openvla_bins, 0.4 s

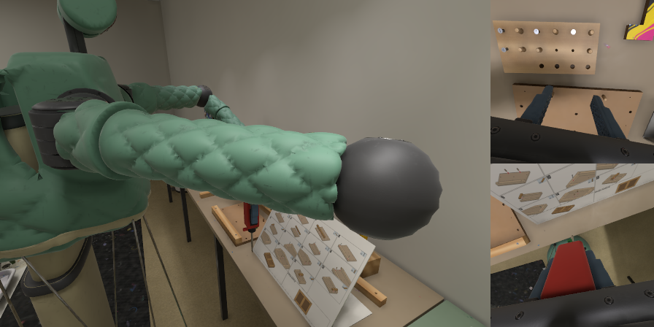R 21 173 852, 3 93 35, 33 33 -89, 42. L 85 163 1283, 3 93 35, 29 33 -90, 59. Base. Camera 1515, -3 -93 -36

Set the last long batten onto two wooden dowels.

129 128 128 128 128 128 74 195 120 92 131 182 149 137 128 128 128
